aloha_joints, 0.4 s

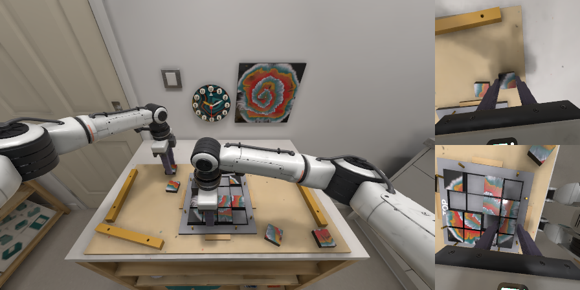R joints 74 9 -82 95 74 -96 -6, 399 24 896, 0 0 -100, -100 0 0, 55. L joints 90 22 -105 54 99 -78 -58, 609 210 893, 0 0 -100, 100 3 0, 45. Torso joints 387. Base. Head 0 38. Camera 157 0 1369, 79 0 -61, 0 -100 0
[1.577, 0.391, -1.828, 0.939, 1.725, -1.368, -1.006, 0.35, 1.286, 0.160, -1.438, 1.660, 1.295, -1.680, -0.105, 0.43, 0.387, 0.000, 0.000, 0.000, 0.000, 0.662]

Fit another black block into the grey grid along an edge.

[1.675, 0.401, -1.862, 1.116, 1.771, -1.397, -0.659, 0.29, 1.313, 0.303, -1.408, 1.816, 1.349, -1.710, -0.093, 0.48, 0.387, 0.000, 0.000, 0.000, -0.002, 0.662]
